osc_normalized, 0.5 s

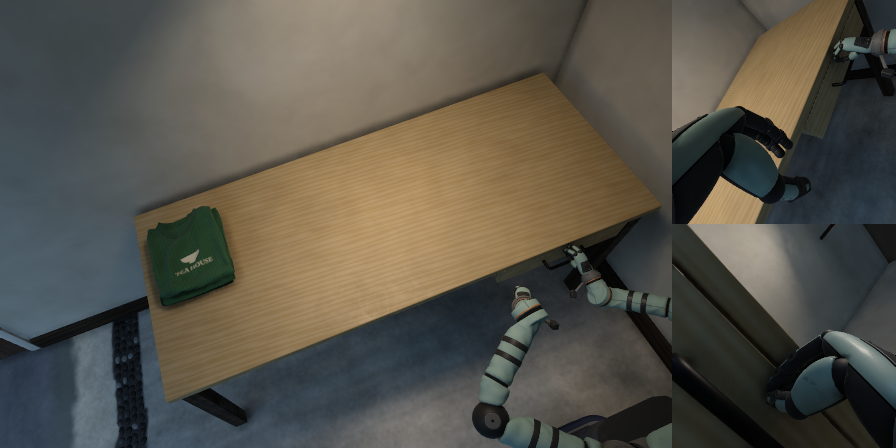R 741 -173 749, 89 -2 -46, 46 -1 89, 0, tips 10 29 103, 18 35 101, 4 34 101. L 575 184 958, 1 0 -100, -85 52 0, 34, tips 13 -16 104, 18 -63 105, 3 -63 105. Base. Camera 242 777 2394, 50 -11 -86, -36 -93 -9

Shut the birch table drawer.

[-0.079, -0.001, 0.007, 0.000, 0.000, 0.000, -0.56, -0.005, -0.243, 0.009, 0.004, 0.226, 0.012, -0.010, 0.249, 0.017, 0.006, 0.001, -0.004, 0.000, 0.000, 0.000, -0.60, 0.000, 0.103, 0.002, 0.001, -0.098, 0.001, 0.000, -0.107, 0.000, 0.002, 0.000, 0.001]
